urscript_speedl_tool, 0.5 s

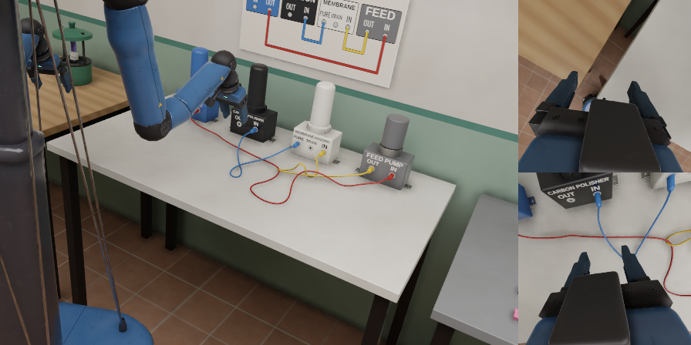R -11 651 1582, 22 90 37, 86 0 -51, 60. L -622 624 1625, 8 90 42, 99 -3 -13, 94. Base. Camera 1593, 5 48 88, 99 -10 0

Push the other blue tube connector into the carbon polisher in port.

speedl(in_tool([-0.005, 0.000, -0.007, 0.00, 0.00, 0.00]), a=5) # right
rq_move(92) # right
speedl(in_tool([0.000, 0.000, 0.000, 0.00, 0.00, 0.00]), a=5) # left
rq_move(0) # left
set_base([0.000, 0.000, 0.000])
